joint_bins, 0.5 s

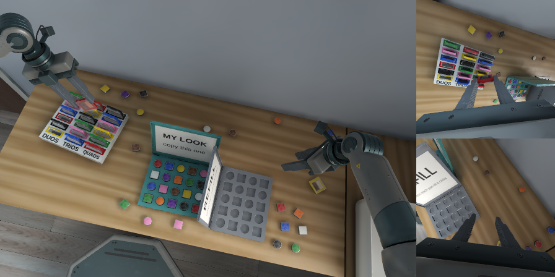R joints 90 76 -105 86 -71 66 -42, 562 -550 142, 11 30 -95, 72 -68 -13, 58. L joints 79 37 -80 91 97 -82 66, 633 138 193, -10 -31 -95, 25 -93 28, 45. Torso joints 710. Camera 251 -254 978, 38 -2 -93, 14 -99 7

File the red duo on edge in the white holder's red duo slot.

117 116 110 89 108 120 134 116 128 146 111 143 93 125 68 79 128
